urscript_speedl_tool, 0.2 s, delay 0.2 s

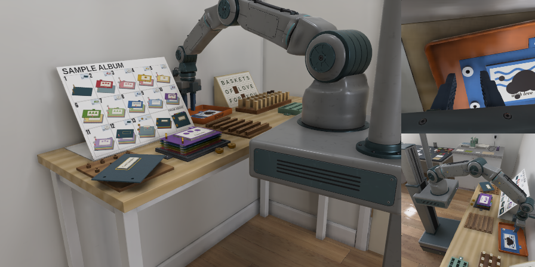R -60 293 1334, 0 100 0, 69 0 73, 34. Base. Camera 338, -1 29 96, 100 4 0

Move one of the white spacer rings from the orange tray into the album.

speedl(in_tool([0.003, -0.005, 0.051, 0.00, 0.00, 0.00]), a=5)
rq_move(177)
set_base([0.000, 0.000, 0.00])
